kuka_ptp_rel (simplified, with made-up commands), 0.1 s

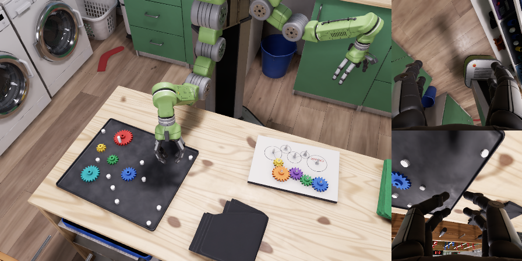R joints 57 -4 44 92 128 150 8, 365 -556 113, 31 -17 -94, 51 86 1, 26, tips 18 -21 146, 18 21 147, -18 20 146, -18 -21 146. L joints 26 -35 92 60 71 -161 135, 397 350 97, 0 0 -100, 0 -100 0, 126, tips 18 74 147, 18 -74 147, -18 -74 147, -18 74 147. Torso joints 634. Base. Camera 1037 -808 1148, -55 30 -78, 52 85 -4

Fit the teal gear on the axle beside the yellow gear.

R: PTP_REL {A1 2.22, A2 2.35, A3 -1.63, A4 -1.12, A5 0.62, A6 -1.33, A7 1.98}
R: GRIP(25.7)
